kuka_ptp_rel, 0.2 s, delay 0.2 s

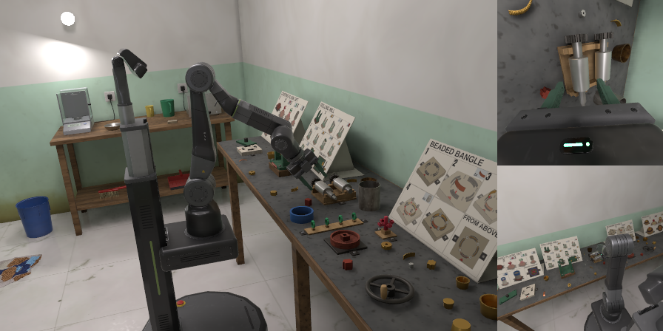R joints 13 13 106 19 27 -120, 496 -132 83, 58 2 -81, 81 3 58, 64. Torso joints 314. Base. Camera -61 -1618 688, 19 93 -32, 97 -22 -8

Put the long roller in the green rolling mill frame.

PTP_REL {A1 -0.17, A2 0.79, A3 -0.14, A4 0.23, A5 -0.64, A6 -0.16}
